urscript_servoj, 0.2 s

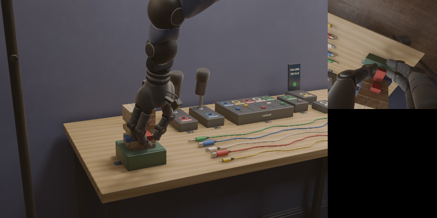R joints -16 119 -4 113 -62 2 87, 576 -721 111, 8 -24 -97, 83 55 -7, 20, tips 0 -22 176, 15 20 178, -15 21 178. Torso joints 609. Base. Camera 678 307 532, -13 -94 -31, -99 13 0
servoj([-0.2849, 2.0752, -0.0740, 1.9797, -1.0829, 0.0342, 1.5134])
rq_move(221)
set_thumb([0.000, -0.022, 0.176])
set_index([0.015, 0.020, 0.178])
set_middle([-0.015, 0.021, 0.178])
set_torso([0.609])
set_base([0.000, 0.000, 0.0000])

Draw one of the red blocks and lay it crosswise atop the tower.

servoj([-0.2844, 2.0781, -0.0646, 2.0105, -1.0905, 0.0286, 1.5428])
rq_move(223)
set_thumb([0.000, -0.021, 0.177])
set_index([0.015, 0.020, 0.177])
set_middle([-0.015, 0.020, 0.178])
set_base([0.000, 0.000, -0.0002])
